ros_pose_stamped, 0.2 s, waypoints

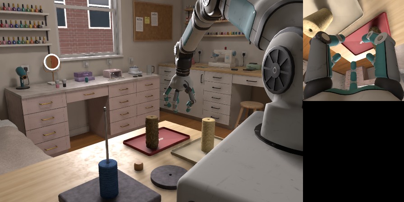R 577 -508 218, 15 -14 -98, 98 -15 17, 76, tips 0 -46 147, 44 -14 147, 27 37 147, -27 37 146, -44 -14 146. Camera 22 453 519, 58 -78 -25, -80 -60 -1
pose: {position: {x: 0.5767, y: -0.5081, z: 0.2179}, orientation: {x: 0.757, y: 0.645, z: 0.010, w: 0.101}}
gripper: {position: 0.0757}
thumb: {thumb_x: 0.0000, thumb_y: -0.0459, thumb_z: 0.1467}
index: {index_x: 0.0436, index_y: -0.0140, index_z: 0.1468}
middle: {middle_x: 0.0269, middle_y: 0.0369, middle_z: 0.1465}
ring: {ring_x: -0.0268, ring_y: 0.0372, ring_z: 0.1463}
little: {little_x: -0.0435, little_y: -0.0137, little_z: 0.1464}

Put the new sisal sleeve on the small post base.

pose: {position: {x: 0.4864, y: -0.5464, z: 0.2050}, orientation: {x: 0.800, y: 0.600, z: 0.002, w: 0.026}}
thumb: {thumb_x: 0.0000, thumb_y: -0.0460, thumb_z: 0.1467}
index: {index_x: 0.0438, index_y: -0.0140, index_z: 0.1467}
middle: {middle_x: 0.0272, middle_y: 0.0374, middle_z: 0.1464}
ring: {ring_x: -0.0268, ring_y: 0.0370, ring_z: 0.1463}
little: {little_x: -0.0435, little_y: -0.0139, little_z: 0.1463}
